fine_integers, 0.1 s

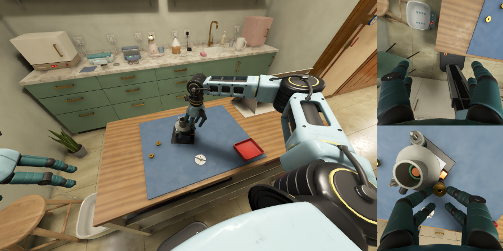R 502 -280 119, 1 0 -100, 8 -100 0, 22, tips 19 -19 132, 19 19 131, -19 17 131, -19 -18 131. L 352 213 296, 0 0 -100, 0 -100 0, 112, tips 19 66 131, 19 -66 131, -19 -66 131, -19 66 131. Base. Head -28 47. Camera 124 -38 583, 60 -33 -73, -47 -88 0
50157,-27966,11882,31363,1258,82,2187,1851,-1918,13151,1857,1888,13131,-1857,1708,13109,-1857,-1752,13094,35222,21315,29559,31413,12,-34,11170,1857,6611,13104,1857,-6606,13105,-1857,-6606,13105,-1857,6615,13101,0,0,0,-4941,8121

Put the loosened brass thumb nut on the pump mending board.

50174,-28152,11818,31331,1942,67,554,1851,-1218,12951,1857,988,12831,-1857,908,12809,-1857,-952,12794,35223,21278,29568,31413,12,-38,11170,1857,6611,13104,1857,-6606,13105,-1857,-6606,13105,-1857,6615,13101,-1,-10,-2,-4914,8123
